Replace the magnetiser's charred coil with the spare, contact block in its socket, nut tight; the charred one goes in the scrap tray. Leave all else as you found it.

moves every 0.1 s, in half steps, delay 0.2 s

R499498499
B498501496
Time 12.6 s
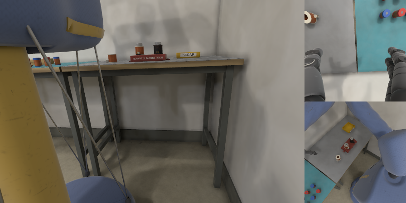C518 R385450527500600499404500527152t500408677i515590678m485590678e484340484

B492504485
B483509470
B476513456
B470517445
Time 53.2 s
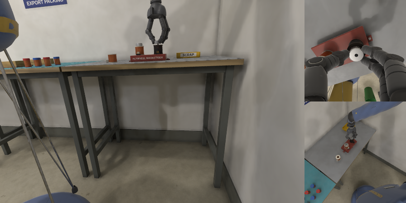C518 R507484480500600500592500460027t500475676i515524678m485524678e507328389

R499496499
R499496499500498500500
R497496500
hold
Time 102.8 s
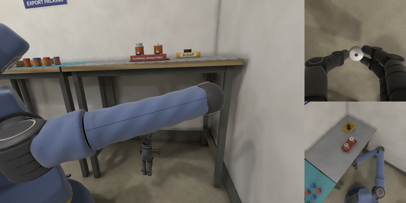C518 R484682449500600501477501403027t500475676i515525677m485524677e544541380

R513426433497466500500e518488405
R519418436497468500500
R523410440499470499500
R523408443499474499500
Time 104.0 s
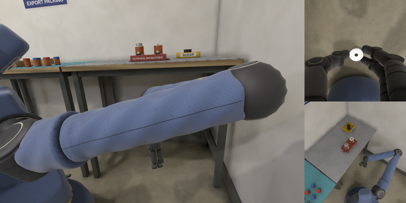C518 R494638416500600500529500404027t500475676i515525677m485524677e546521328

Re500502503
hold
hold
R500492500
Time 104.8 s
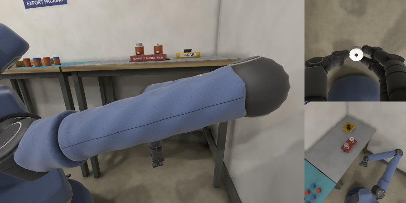C518 R495635415500600500529500404027t500475676i515525677m485524677e545518326

R500460500e501468496
R500452500e500462494
R499448499e498462493
R497454500e500466494
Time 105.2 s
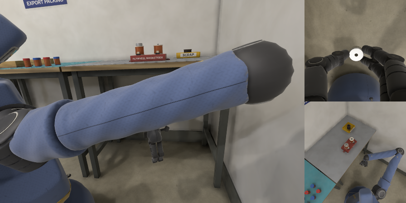C518 R495628415501600500529500404027t500475676i515525677m485524677e545511326

R499462501e501470496
R499466501e503472497
R500462500e501468496
R499462499e501468496
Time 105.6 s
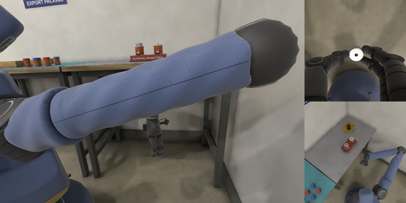C518 R495619416500600500529500404027t500475676i515525677m485524677e545503326

R497460500e501468496
R499464501e501470496
R500466500e501472496
R499464499e503472494
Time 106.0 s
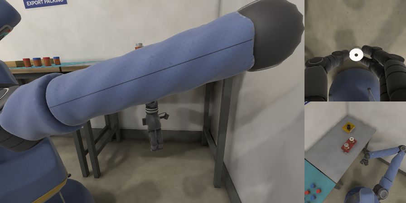C518 R495611416500600500529500404027t500475676i515525677m485524677e545495326

R499462499e501468496
R499460501e501468496
R499462501e501470496
R499462499e501470496
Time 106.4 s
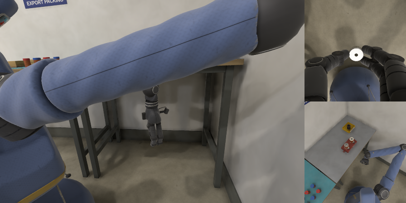C518 R495604415501600500529500404027t500475676i515525677m485524677e545487326

R499460499e501468496
R497458500e501466496
R499458501e501466496
R500458500e500466494
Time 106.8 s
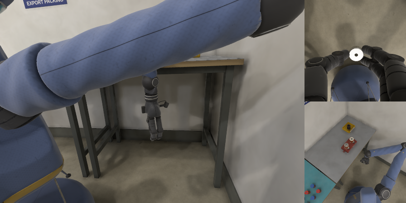C518 R495596415501600500529500404027t500475676i515525677m485524677e545480326

R499462499e500470494
R497468500e501474496
R499470501e503476497
R500464500e501472496
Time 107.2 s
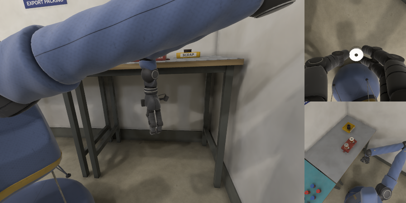C518 R495588415501600500529500404027t500475676i515525677m485524677e545471326

R499462499e503470494
R497458500e503464494
R497456500e501462496
R497454500e500464494
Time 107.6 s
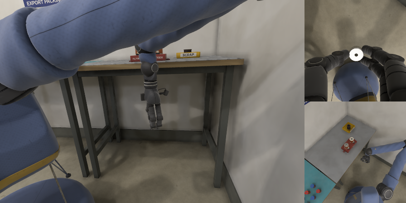C518 R495581415500600500529500404027t500475676i515525677m485524677e545465326

R499460499e501470493
R500462500e503470494
R499460501e501464496
R497460500e501466496
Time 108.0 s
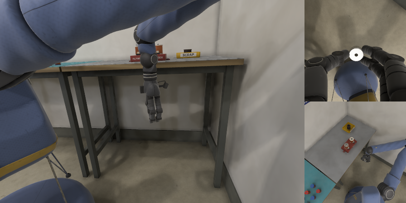C518 R495572415500600500529500404027t500475676i515525677m485524677e545456326

R497458500e501466493
R499460499e501468493
R499460499e503468494
R497456500e503464494
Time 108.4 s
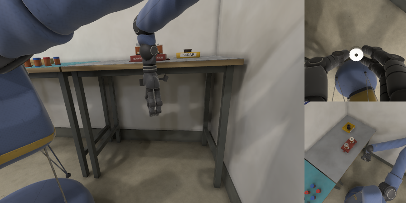C518 R495564416500600500529500404027t500475676i515525677m485524677e545447326

R499454501e500462494
R497460500e500468494
R497466500e503474494
R499464499e503472494
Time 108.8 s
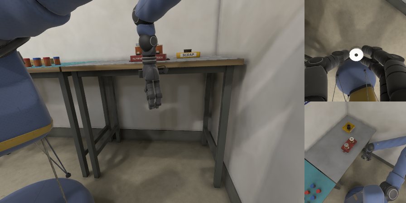C518 R495555416501600500529500404027t500475676i515525677m485524677e545439326

R500458500e501466493
R497458500e500466494
R497464500e501470496
R497472500e503474497
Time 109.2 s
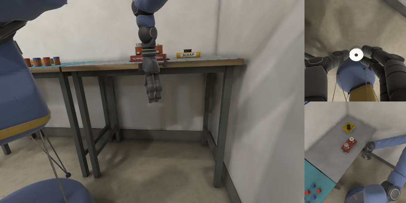C518 R495547415500600500529500404027t500475676i515525677m485524677e545431326

R497480500e503480497
R499486499e503490494
hold
hold
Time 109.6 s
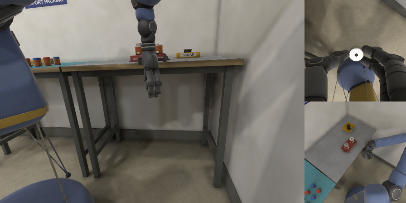C518 R495543415500600500529500404027t500475676i515525677m485524677e545425327

hold
hold
R497494500
R497490500
R499482501e501490493
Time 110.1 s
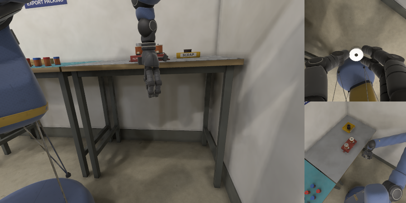C518 R495542415500600500529500404027t500475676i515525677m485524677e545424326

R499472501e501478493
R497462500e501472493
R496456499e501470490
R497454500e501468490
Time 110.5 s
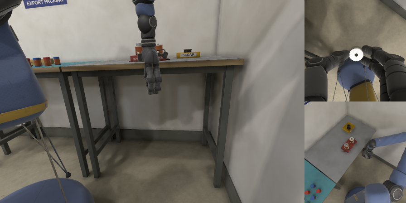C518 R495538416500600500529500404027t500475676i515525677m485524677e545421326

R497458500e501468493
R497460500e501468493
R499462499e501470493
R499464499e503470494
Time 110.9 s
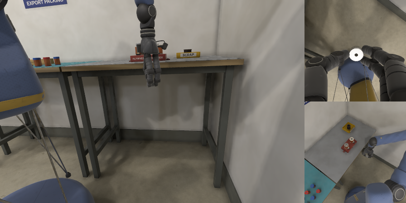C518 R495529415500600500529500404027t500475676i515525677m485524677e545413326

R497458500e501466493
R497458500e501468493
R497460500e501470493
R499462501e501470493
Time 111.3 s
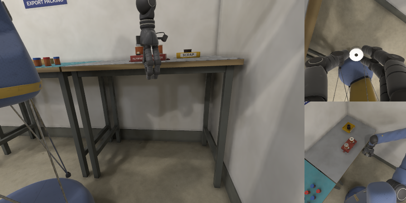C518 R495521415500600500529500404027t500475676i515525677m485524677e545405326

R499464501e501472493
R497466500e503472494
R497460500e501468493
R497460500e501470493
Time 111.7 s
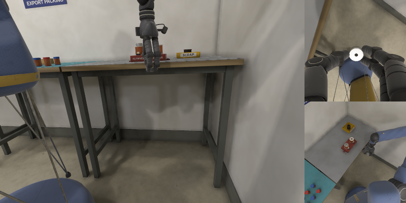C518 R495514416500600500529500404027t500475676i515525677m485524677e545397326

R497462500e501472493
R497466500e501472493
R497466500e501474493
R499468499e503476491
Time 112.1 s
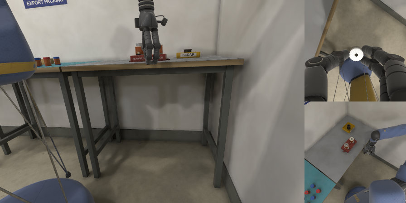C518 R495506416500600500529500404027t500475676i515525677m485524677e545390326

R499464499e503472491
R497458500e501466493
R497460500e501468493
R496462499e501470493
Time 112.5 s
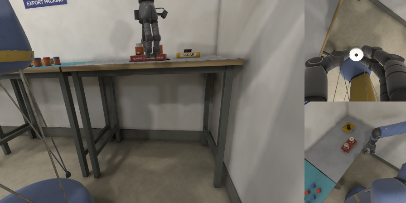C518 R495498415500600500529500404027t500475676i515525677m485524677e545381326

R497462500e501470493
R497460500e501470493
R497460500e501470493
R497462500e501470493
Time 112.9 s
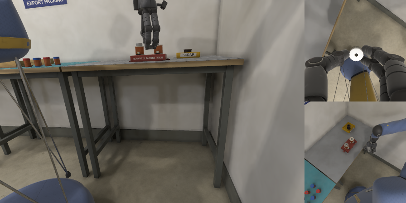C518 R495491416501600500529500404027t500475676i515525677m485524677e545375326

R497466500e501472493
R497470500e503474494
R497478500e504480496
R497488500e504494496
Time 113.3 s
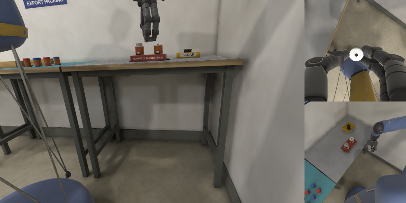C518 R495484416501600500529500404027t500475676i515525677m485524677e545367326

Re503502491
hold
hold
hold
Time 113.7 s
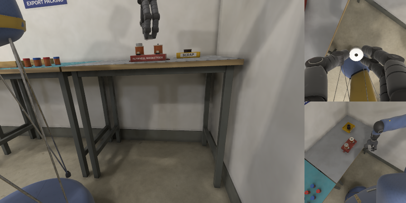C518 R495482416500600500529500404027t500475676i515525677m485524677e545364327

R499494513500488500500
R504494531500476500500
R507494548500464500500
R509494558500454500500e499490542
R512494569500444500500e498486552
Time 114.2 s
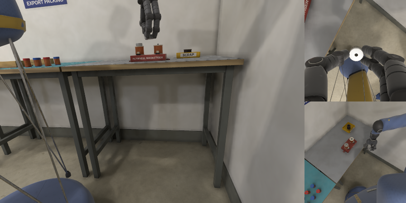C518 R496482419500600500537500407027t500475676i515525677m485524677e545363330

R516492580501436499500e495488564
R517492584501434499500e494488565
R516494586500432500500e492488567
R517494584500432500500e491490565
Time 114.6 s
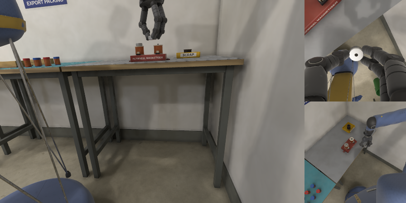C518 R499482434500600500572500430027t500475676i515525677m485524677e545360343

R517494584501432499500e490490564
R516492583503432500500e487490561
R516492580501436499500e486490558
R515492569501444499500e485492554
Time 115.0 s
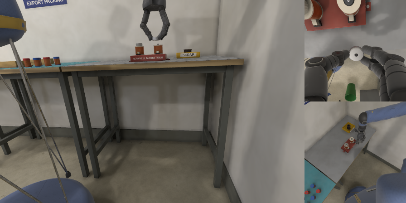C518 R504481453500600499597500475027t500475676i515525677m485524677e542357360

R512494558501452499500e487492543
R509494544501464499500
R505496530501476499500
R500496514501486499500
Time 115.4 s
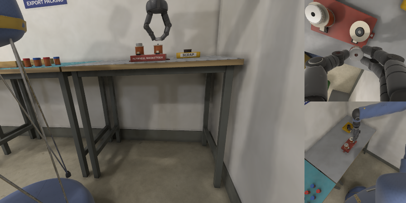C518 R507481468499600499598501519027t500475676i515525677m485524677e538354372

hold
hold
hold
R497496500
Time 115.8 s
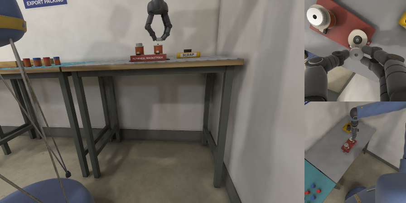C518 R508481473500600500595500530027t500475676i515525677m485524677e537353376

hold
R496496499
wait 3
R493498510
R492500520
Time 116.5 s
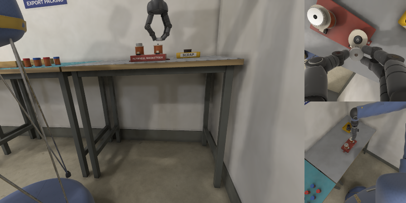C518 R508481472500600500595500530027t500475676i515525677m485524677e537353376

R491502524
R492500523
R494500519
R495500514
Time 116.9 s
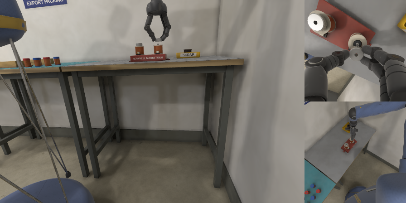C518 R507481476500600500595500530027t500475676i515525677m485524677e536354379

R496500510
R497500506
R496500502
R497502500
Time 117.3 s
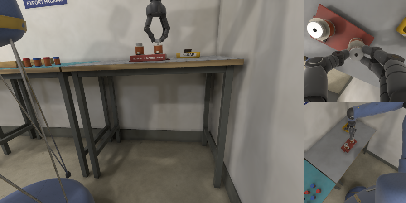C518 R507482480500600500595500530027t500475676i515525677m485524677e535354383

R497502500
R497502500
R497502500
R499502499500504500500
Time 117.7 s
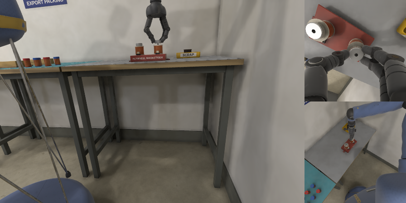C518 R507483480500600500595500530027t500475676i515525677m485524677e535355383

R496500499501516501500t500515495i500489498
R497496500501536501500
R496496502500562500500e506516500
R496498502500584500500
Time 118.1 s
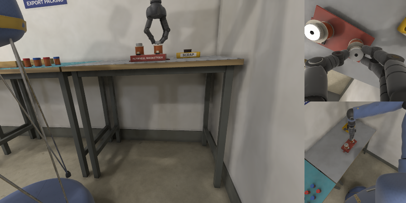C518 R507484480500600500597500525027t500475676i515525678m485524677e536356383

R497498503500596500500
R497498503500598500500e509526503
R497498503500596500500
R497498503501596501500
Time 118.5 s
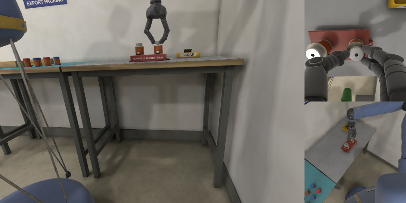C518 R507484480500600500594500467027t500475676i515524678m485524678e538360382

R499498501501598501500e508524497
R499498501501598501500
R499498501500596500500
R500498500499596501500e507526498
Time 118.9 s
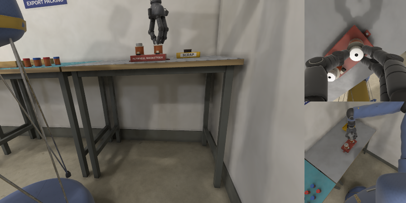C518 R507484481500600500539500408027t500476676i515525678m485525678e540366382

R500498500501598501500
R499498499501598501500
R499498499501598501500e507522496
R499498499500596500500
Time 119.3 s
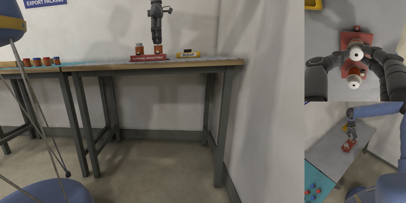C518 R507484481500600500476500403027t500475676i515525678m485524678e541369382

R499498499500596500500
R499498499500598500500e507522496
R499498499500598500500
R497498497501596499500e500496497
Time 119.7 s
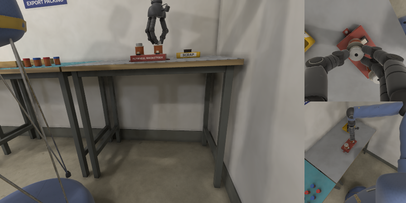C518 R508484480500600500417500444027t500475676i515524678m485524678e542374381

R497498497503592500500e496484499
R496498499501590501500
R496498499500590500500e504516498
R497498497500592500500
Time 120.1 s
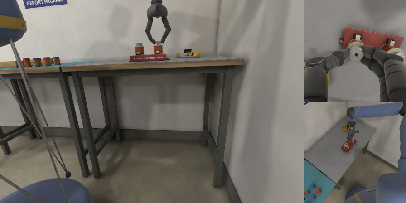C518 R508484480500600500401500514027t500475676i515524678m485524678e542373381

R496498499500592500500e500500500
R496498499500590500500e496482502
R496498499501590499500
R496498499501590499500e504512496
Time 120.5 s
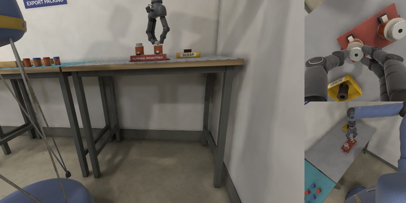C518 R508484480499600500433500574027t500475676i515524678m485524678e542374380

R496498499501592501500
R494498500500592500500e504514498
R494498500500590500500e496488504
R494498500500590500500e495484506
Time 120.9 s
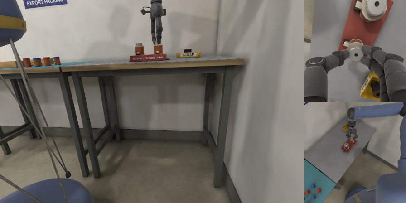C518 R507484479500600501495499600027t500475676i515524678m485524678e543375380

R494498500500590500500
R496498502500578500500
R497498500500542500500e501510501
R497498500500512500500
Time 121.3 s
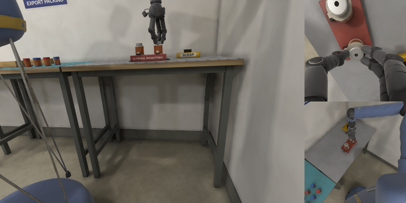C518 R507484480500600500560500580027t500475676i515524678m485524678e542374380

hold
hold
R497498500500490500500t500509497i500493498m500493498e496484502
R497498500500476500500t500502500i500499500m500499500e490466505
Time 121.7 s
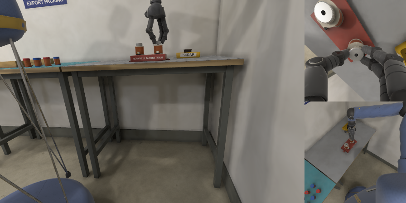C518 R507484480500600500574500567027t500475676i515524678m485524678e542374380

R497498500500448500500t500499500i500501500m500501500e492470503
R497498500500420500500t500498500i500502500m500503500
R499500499499408499500t500497500i500503500m500504500e494484503
R500498500499406499500t500495500i500506500m500505500
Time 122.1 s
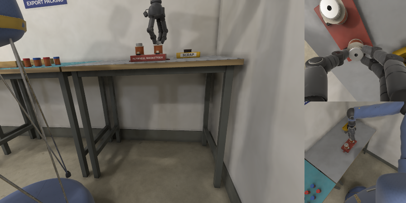C518 R507484480500600500559500581029t500473677i515525679m485525678e541368381

R500496500500406500500i500505500e496482499
R499496499500406500500i500503500m500502500
R499496499501406499500
R500496500501406499500e493482504
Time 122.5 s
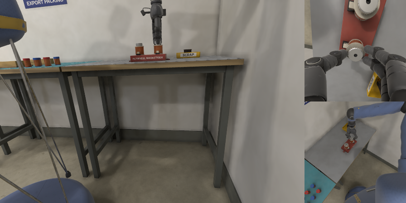C518 R507485480500600500491500600039t500469677i515531679m485530678e539364381

R500496500499406499500
R497496503499408499500
R499498501500412500500
R499496501500412500500
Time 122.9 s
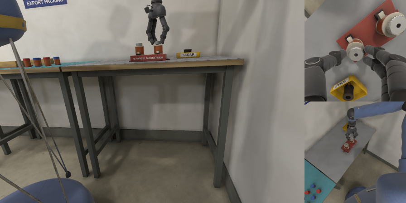C518 R508484480500600500428500569041t500468677i515531679m485531678e538359382

R497496500501410499500
R496496502501408499500
R497496503499406499500
R497498503499404499500e488480510
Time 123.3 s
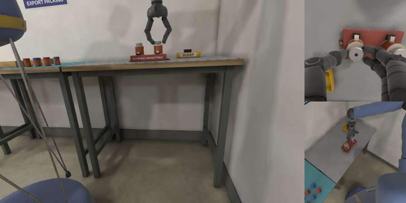C518 R508485480500600500400500508041t500468677i515531679m485531678e537357383

R496498502500404500500
R497496500501404499500e488478508
R496496502501402499500
R494496500500402500500e486476509
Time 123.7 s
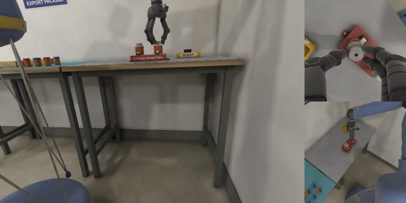C518 R508485481500600500420500440041t500468677i515531679m485531678e534352384

R496496499499402499500
R494496500501402499500
R494496500500402500500e486478509
R497496500500402500500
